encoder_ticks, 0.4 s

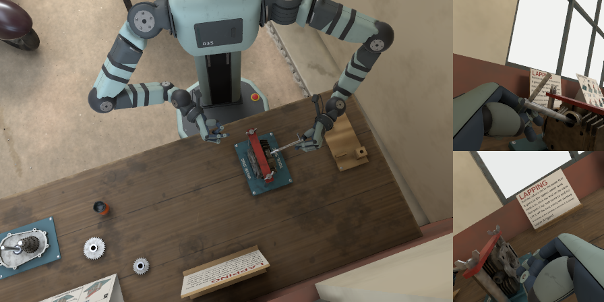R joints 50 45 57 131 -67 25 -70, 378 -14 101, 28 94 -17, 96 -29 -1, 0, tips 17 37 67, 15 40 104, 5 37 62, -8 34 55. L joints 88 64 24 105 -63 -13 -45, 451 207 106, 19 -93 -30, -92 -6 -39, 0, tips 12 -53 97, 18 -35 103, 4 -24 94, -9 -37 46. Torso joints 771. Base. Camera 834 -44 1335, -31 2 -95, 13 99 -2
2614,2556,2698,3538,1282,2333,1254,0,17,37,67,15,40,104,5,37,62,-8,34,55,3045,2780,2324,3239,1326,1896,1540,0,12,-53,97,18,-35,103,4,-24,94,-9,-37,46,771,0,0,2048

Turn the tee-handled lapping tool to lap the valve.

2613,2555,2701,3538,1283,2335,1253,0,18,37,68,15,40,104,5,37,62,-8,34,55,3422,2933,2190,3452,1813,2066,1871,0,18,-71,82,14,-21,94,3,-23,94,-9,-36,47,771,0,0,2048
